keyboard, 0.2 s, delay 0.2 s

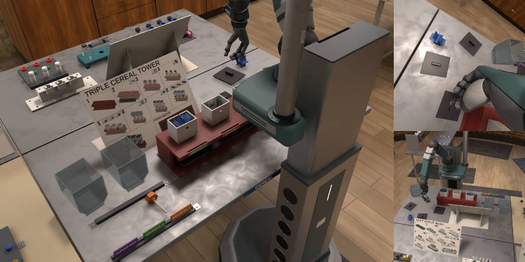R 108 824 1420, -57 80 -19, 77 60 21, 16, tips 15 31 125, 21 63 126, 4 62 126. Base. Camera 1811, -3 66 75, 100 4 0

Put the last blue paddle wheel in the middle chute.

> d18 f7 w37 e14
